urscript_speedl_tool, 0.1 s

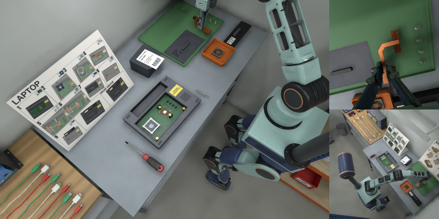R 203 826 933, 0 100 0, 61 0 80, 9. Base. Camera 884, 0 89 45, 100 0 0

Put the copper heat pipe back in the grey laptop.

speedl(in_tool([-0.039, -0.183, -0.077, 0.01, 0.02, -0.48]), a=5)
rq_move(255)
set_base([0.000, 0.000, 0.00])
